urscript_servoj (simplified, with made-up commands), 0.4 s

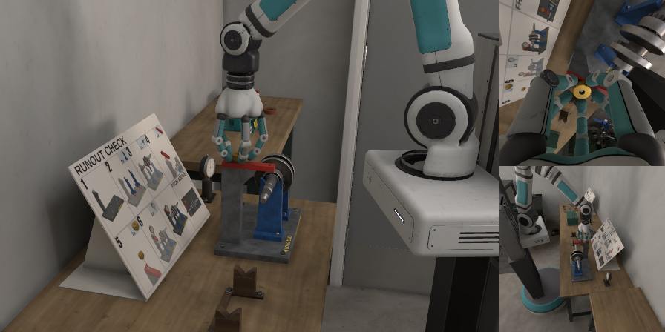R joints 31 9 124 0 48 -169, 418 -213 234, 0 0 -100, -74 67 0, 34, tips 0 -24 147, 23 -8 146, 14 20 147, -15 20 147, -24 -7 146. Torso joints 699. Base. Camera 515 1033 657, -9 -94 -34, -100 9 3
servoj([0.5403, 0.1499, 2.1595, 0.0017, 0.8343, -2.9455])
rq_move(201)
set_thumb([0.000, -0.024, 0.147])
set_index([0.023, -0.008, 0.146])
set_middle([0.014, 0.020, 0.147])
set_ring([-0.015, 0.020, 0.147])
set_little([-0.024, -0.007, 0.146])
set_torso([0.699])
set_base([0.000, 0.000, 0.0000])

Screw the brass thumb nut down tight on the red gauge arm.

servoj([0.5411, 0.1510, 2.1588, 0.0022, 0.8332, -2.5303])
rq_move(238)
set_thumb([0.000, -0.019, 0.147])
set_index([0.019, -0.006, 0.146])
set_middle([0.011, 0.014, 0.147])
set_ring([-0.011, 0.015, 0.147])
set_little([-0.018, -0.006, 0.147])
